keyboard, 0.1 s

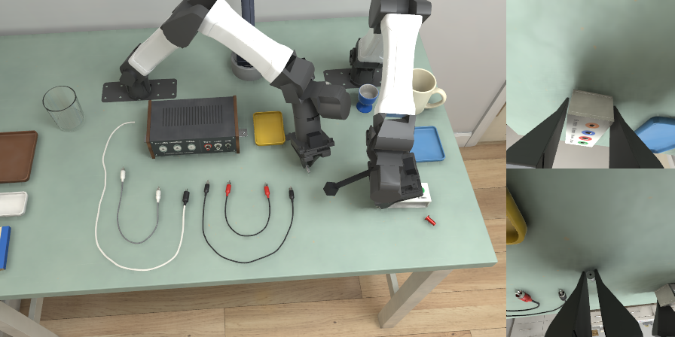R 119 984 608, 14 86 -49, 96 0 28, 12. L 285 978 516, 43 90 1, -2 0 100, 54. Camera 998, -1 86 52, 100 1 0

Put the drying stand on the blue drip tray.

R> x5 L> x9
